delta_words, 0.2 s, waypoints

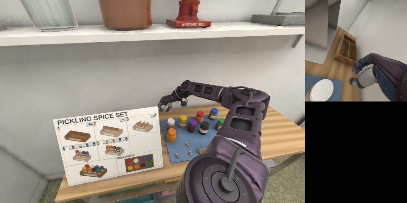R 69 478 518, -8 100 2, -96 -8 26, 17, tips 12 24 105, 20 54 105, 6 54 105, -8 33 56, -18 33 50. Base. Head -50 38. Camera 603, 0 62 78, 100 0 0

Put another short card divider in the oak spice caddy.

R right 0 close 1t500500500i500501500m500500500r500501499l500500500 B493504440
